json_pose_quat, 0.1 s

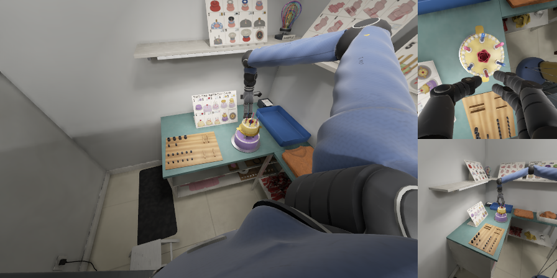R 713 -668 300, -13 -1 -99, -85 51 11, 21, tips 0 -23 177, 15 21 179, -15 21 178. Base. Camera 128 -49 910, 60 -32 -73, -48 -88 0
{"arm": {"position": [0.713, -0.668, 0.300], "rotation": [0.061, 0.492, -0.868, -0.028], "gripper": 0.021, "thumb": [0.000, -0.023, 0.177], "index": [0.015, 0.021, 0.179], "middle": [-0.015, 0.021, 0.178]}, "base": [0.000, 0.000, 0.000]}

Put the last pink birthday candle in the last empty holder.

{"arm": {"position": [0.714, -0.663, 0.343], "rotation": [0.049, 0.493, -0.869, -0.026], "gripper": 0.065, "thumb": [0.000, -0.049, 0.177], "index": [0.015, 0.047, 0.179], "middle": [-0.015, 0.045, 0.179]}}
